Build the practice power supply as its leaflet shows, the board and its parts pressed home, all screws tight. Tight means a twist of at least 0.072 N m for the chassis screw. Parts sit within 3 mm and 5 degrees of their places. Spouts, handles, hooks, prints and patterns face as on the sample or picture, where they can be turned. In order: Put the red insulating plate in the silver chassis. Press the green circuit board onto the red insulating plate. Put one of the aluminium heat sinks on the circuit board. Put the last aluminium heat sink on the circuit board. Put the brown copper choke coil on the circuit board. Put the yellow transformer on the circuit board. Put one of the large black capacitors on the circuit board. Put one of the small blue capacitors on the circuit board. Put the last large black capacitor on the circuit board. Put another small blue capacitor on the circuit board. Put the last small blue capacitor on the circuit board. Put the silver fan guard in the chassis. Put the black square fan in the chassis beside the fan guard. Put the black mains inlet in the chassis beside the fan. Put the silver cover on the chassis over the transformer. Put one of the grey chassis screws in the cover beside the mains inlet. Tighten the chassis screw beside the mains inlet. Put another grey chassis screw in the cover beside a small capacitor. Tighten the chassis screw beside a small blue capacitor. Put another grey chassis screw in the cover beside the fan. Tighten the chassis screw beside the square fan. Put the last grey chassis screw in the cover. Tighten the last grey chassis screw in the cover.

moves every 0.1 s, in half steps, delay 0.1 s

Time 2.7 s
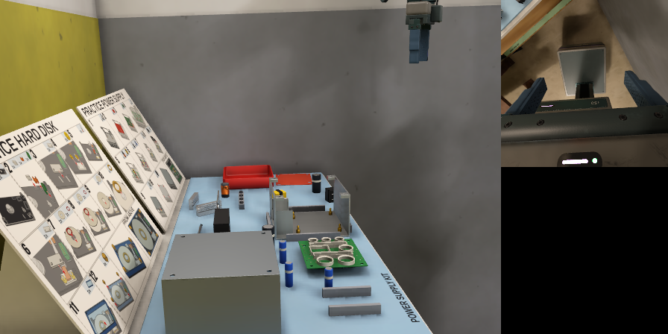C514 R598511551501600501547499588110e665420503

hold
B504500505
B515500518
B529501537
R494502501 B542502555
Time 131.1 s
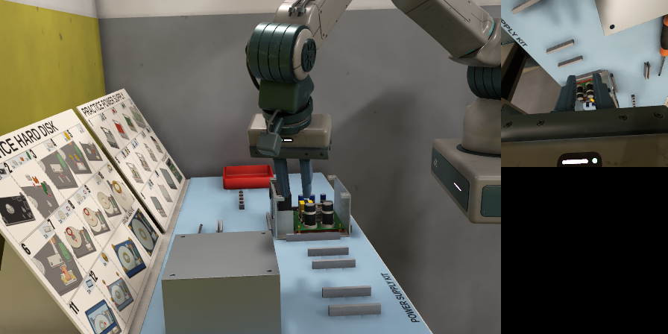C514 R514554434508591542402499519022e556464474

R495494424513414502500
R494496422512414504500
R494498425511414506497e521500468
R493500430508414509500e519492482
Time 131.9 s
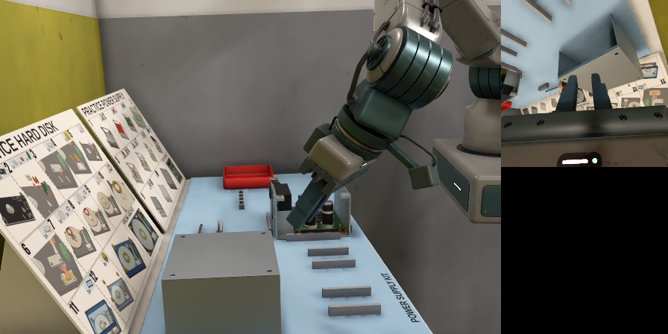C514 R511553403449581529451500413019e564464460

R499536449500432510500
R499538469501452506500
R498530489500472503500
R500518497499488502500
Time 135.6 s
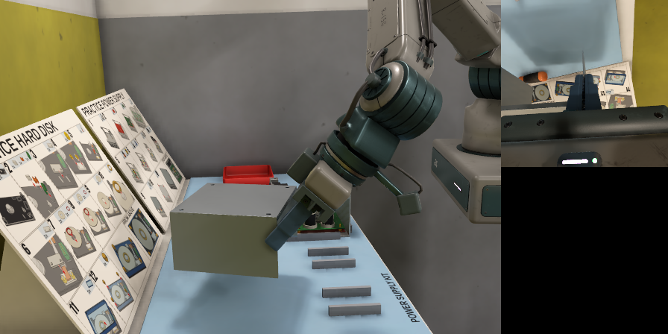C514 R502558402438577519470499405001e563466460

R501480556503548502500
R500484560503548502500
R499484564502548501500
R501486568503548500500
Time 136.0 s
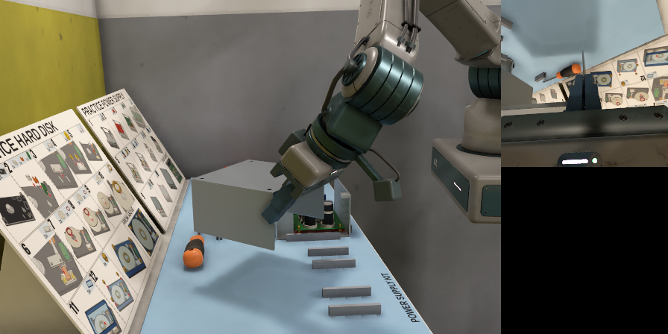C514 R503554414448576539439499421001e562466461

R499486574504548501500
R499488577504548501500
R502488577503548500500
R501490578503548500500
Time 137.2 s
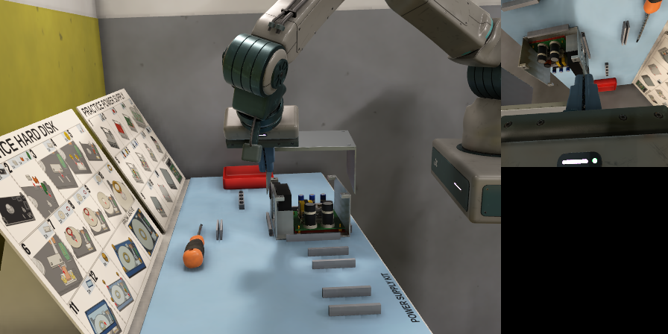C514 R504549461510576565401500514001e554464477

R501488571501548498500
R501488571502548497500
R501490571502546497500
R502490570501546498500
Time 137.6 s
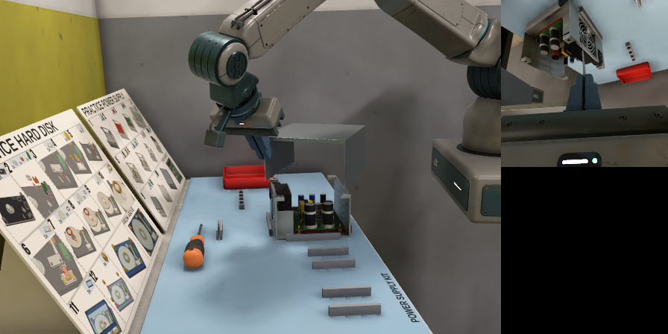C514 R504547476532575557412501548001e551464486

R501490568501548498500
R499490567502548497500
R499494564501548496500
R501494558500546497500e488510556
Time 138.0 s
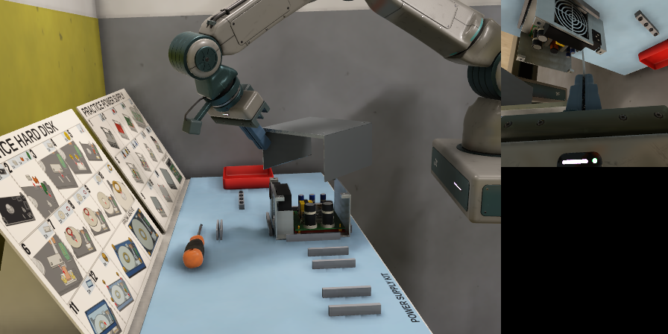C514 R504545490550575543434501575001e549465496

R500498553500546497500
R499502547500548497500
R499506544500548497500
R497510543500546497500
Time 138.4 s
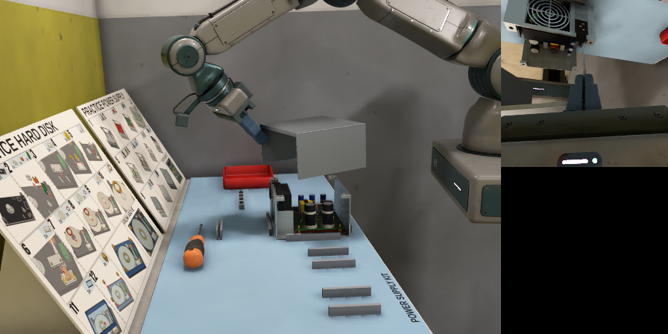C514 R504546501563575523464501593001e546467507

R498522539500542497500
R498534529500538497500
R500532517500526497500
R500524507498516499500
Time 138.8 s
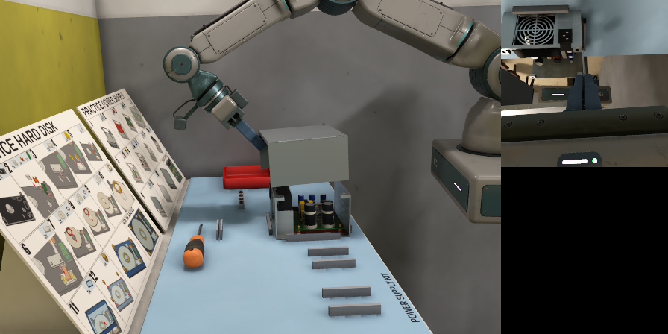C514 R504551508567574504493501600001e545470515

R500514500
hold
hold
hold
hold
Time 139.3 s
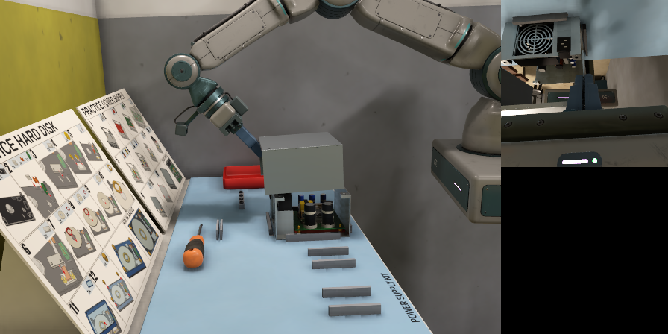C514 R504554508567574500497502600001e544472517

hold
R503498500
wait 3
R501502498
R503506500498500496500
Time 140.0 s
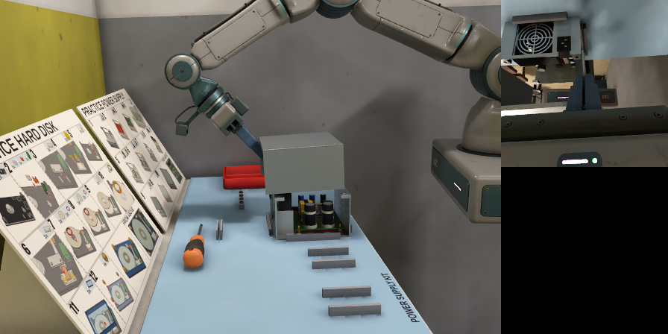C514 R504554508567574501497502600001e544472517

R503508500
R501506498
hold
R501502496
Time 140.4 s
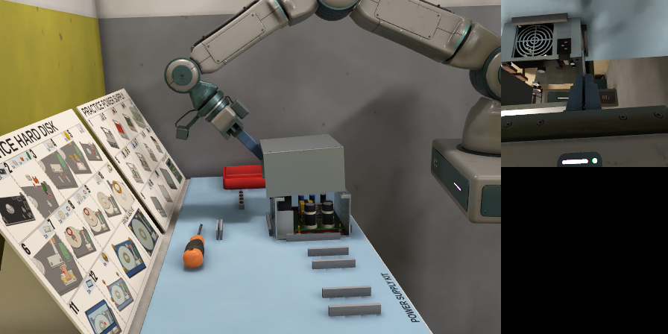C514 R505555508568574500497502600001e544473517

R500506497
R501508498
R502506501
hold
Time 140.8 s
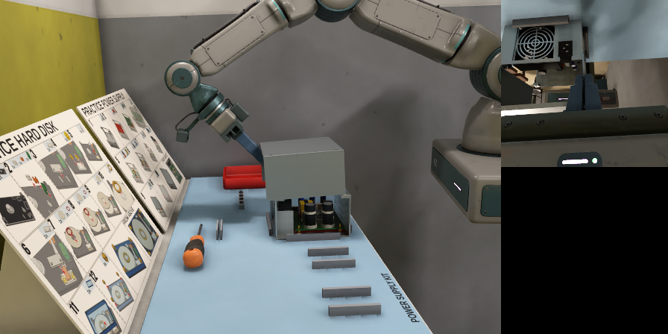C514 R505557508568574500497502600001e543474517

hold
hold
R501508498500500500500
R500520497501500498500
R501532498504500498500
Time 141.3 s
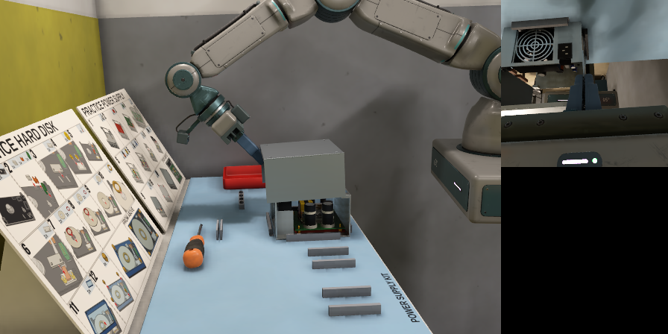C514 R505558508567574501497501600001e543474517

R500540500
R501548498
R500552500
R500546500
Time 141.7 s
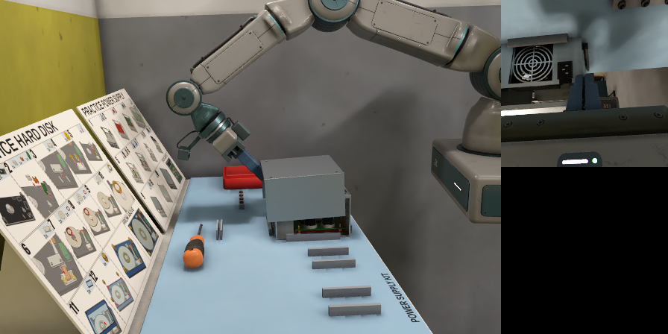C514 R505567507568574502497499600001e541479516

R500536500
R503524500
R502514501
R500506500
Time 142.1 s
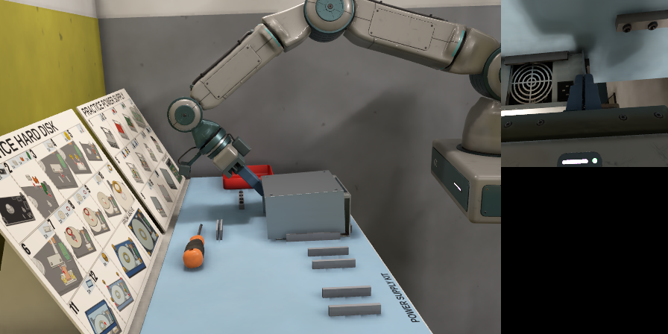C514 R505575507568574502497499600001e539484516

hold
hold
R500500500502500501511
hold
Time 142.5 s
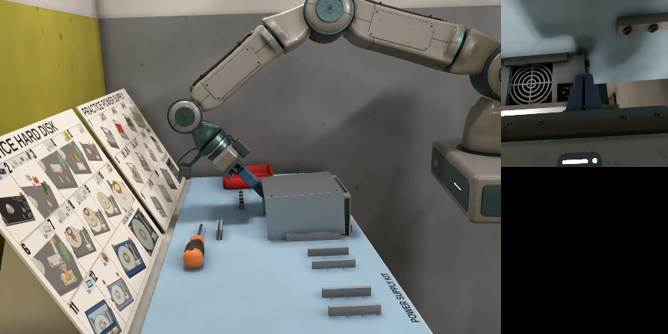C514 R505575507568574502497500600004e539484516

hold
R502500501
R493496500498500499500
R477488497
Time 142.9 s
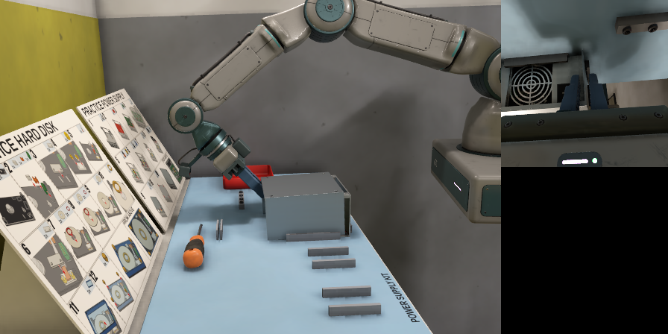C514 R505575507567574503497499600012e539484515

R469482484500502500526
R478480463499502502500
R489480442499500504540
R496482426501498506537
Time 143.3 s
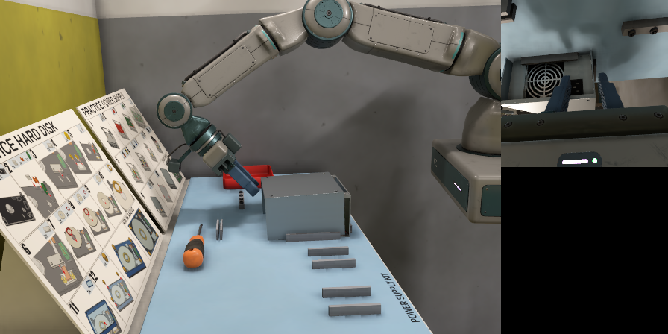C514 R500572502567574501498500600053e538487513

R502484428501500506529
R509488444
R513492470
R514498488
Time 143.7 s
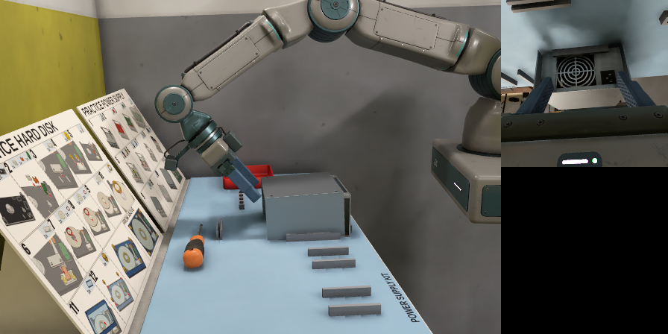C514 R500569489565576502498499600090e539484506

R514498498
R517498500
R519500502
R517502500
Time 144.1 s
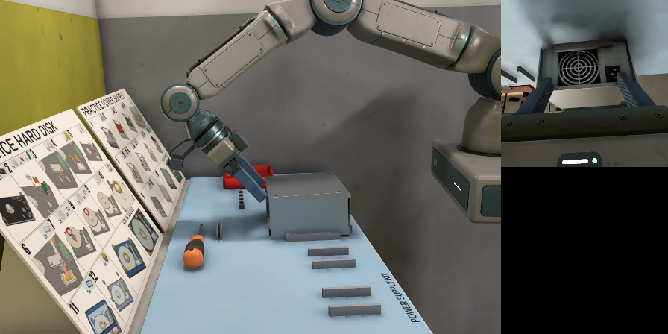C514 R503568489565576502498499600090e540481506

R512500501
hold
R503500502500500500500
hold
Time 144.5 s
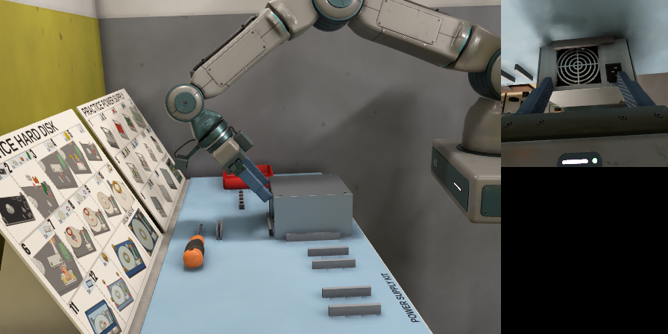C514 R505569489564576502498499600090e541478507

R503500500
R498494499
R493486500
R489474502499498502500
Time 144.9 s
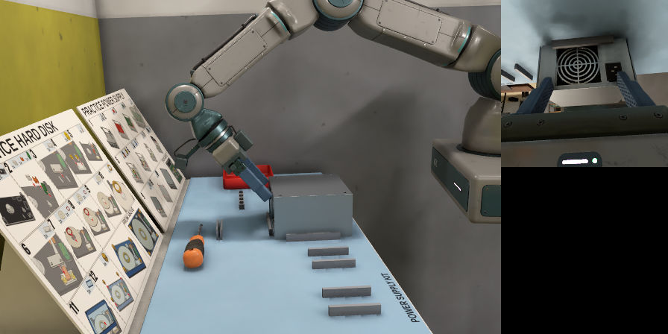C514 R505568489564576502498499600090e541478507

R492464504500494503500
R492458514499476512500
R489462534496450522500
R479476557490426533485e540428517
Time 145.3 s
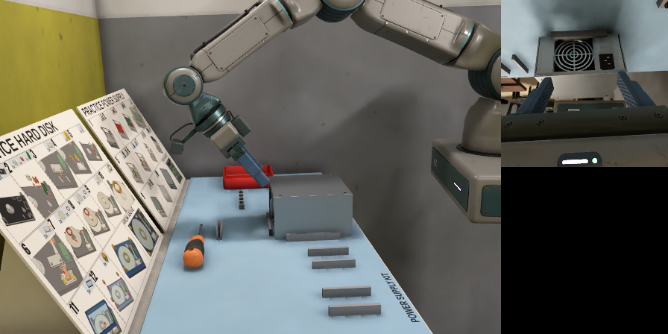C514 R503561491559580509486500599090e543474506

R471498578485414536500
R465516589478408536484
R465526586471406531500
R469536574467404527483
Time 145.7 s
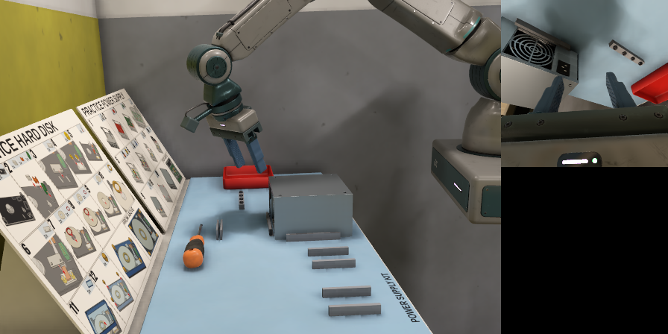C514 R497561507526593525430500572059e551460513

R473546565463406522500
R479556547464412515484
R487566528467424507500
R492562511478448503490
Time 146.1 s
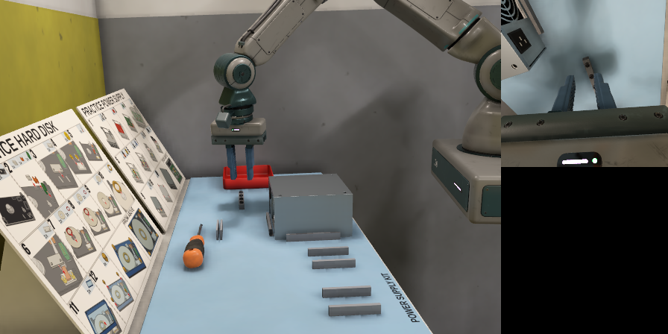C514 R492571519501600508401500515026e557457531

R498548503489474502500
R500530500
hold
hold
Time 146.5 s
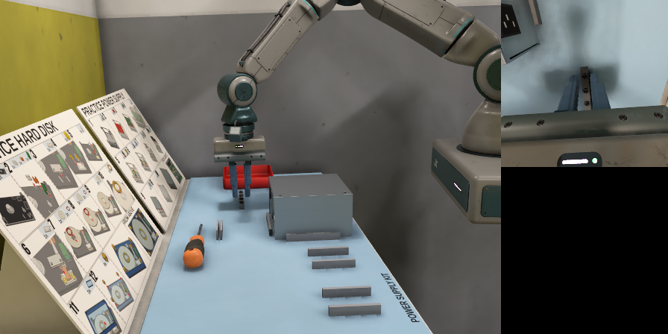C514 R491580520500600500400500497016e555464540

hold
hold
R500508500
R501516498498502499500
R500520497
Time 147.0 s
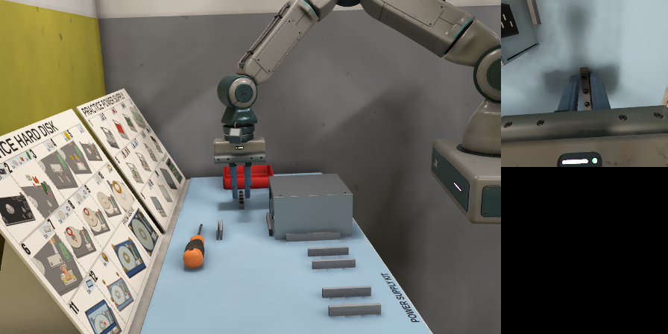C514 R491581520500600500400500497016e555464540

R498516499
hold
hold
R502500501502500501484
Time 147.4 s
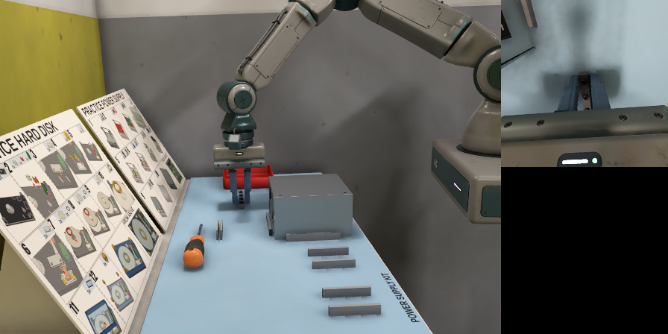C514 R491584519500600500400500498016e553466540

hold
R500500500500500500500
hold
hold
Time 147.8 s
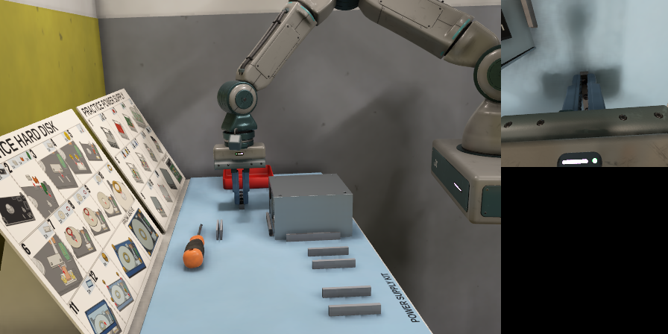C514 R491584519500600500400500498008e553466540

hold
R500488500
R500478500500498500500
R502470501500486500500
R504468498500472500500
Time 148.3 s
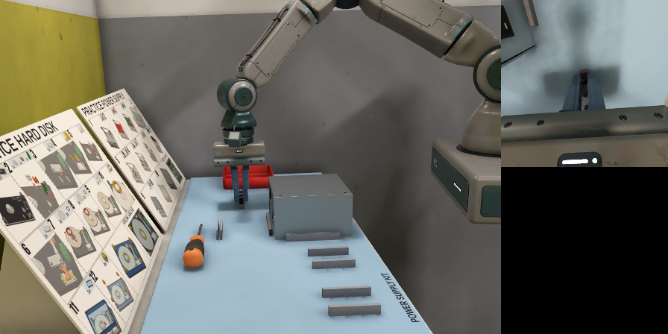C514 R491582520500600500400500497008e554465540

R508456493500448500500e522484521
R515446486500428500500
R527444481500412500500
R534448475500404500500
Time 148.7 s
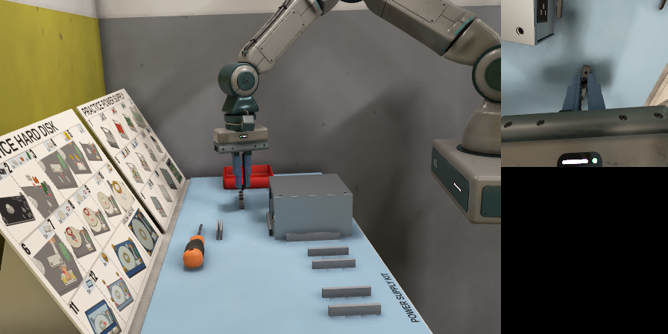C514 R493573518500600500407500464008e559461544

R539454469500400500500
R543460467498398499500
R548464463498398499500
R549470465500402500500
